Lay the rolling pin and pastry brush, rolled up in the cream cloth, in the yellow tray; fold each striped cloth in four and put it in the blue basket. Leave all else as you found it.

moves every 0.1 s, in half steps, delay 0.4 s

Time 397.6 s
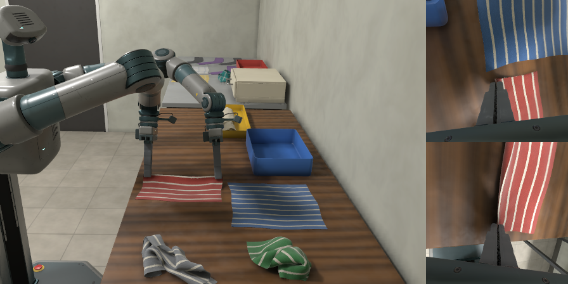C522 R446667570500593463500463407002e450561522 L509667570508593464500464407002e450582658

hold
hold
hold
L499498498
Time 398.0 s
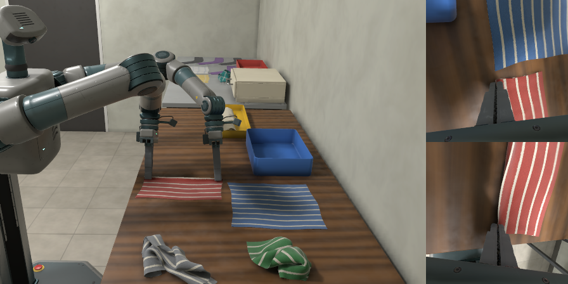C522 R446669573500593463500463407002e450563525 L508669572509592463500463407002e450583660

R499498496 L499498496
hold
L499498496
R499498496
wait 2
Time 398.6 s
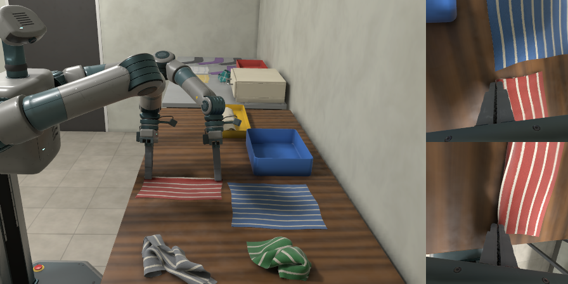C522 R446669573500593463500463407002e450563525 L508669572509592463500463407002e450583660

R498496501500500500516 L498496501500500500516
R499492502 L499492502
R499490511 L498490509
R499492519 L499494519
R497492526 L497490526
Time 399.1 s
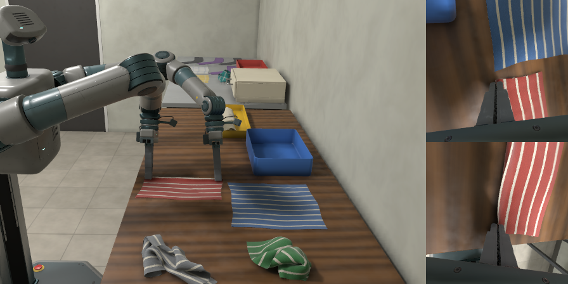C522 R446669572500593463500463407004e450563524 L509669572509592463500463407004e450583660

R496490530 L496488530
R496482530 L496480530
R498474528 L498474528
R497476520 L497476520500500500500
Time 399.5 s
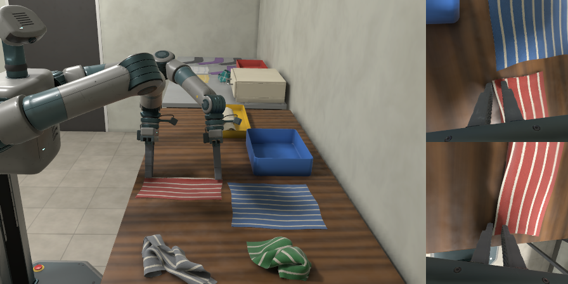C522 R446668575499593463500463407018e450563526 L509668575509592463500463407018e449583662

hold
hold
R499498498
hold
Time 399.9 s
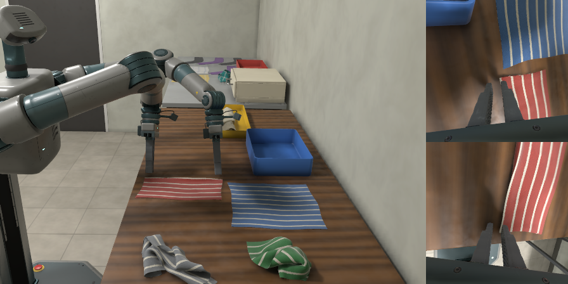C522 R446665580499593463500463407018e448562530 L509665580509592463500463407018e447582666

hold
R500488487504494501522 L498488501499504498522
R502478479511490503500 L497478505501510498500
R504462463522482504500 L497466509503518495500
R505456453529476506500e508468379 L495460510502524493500
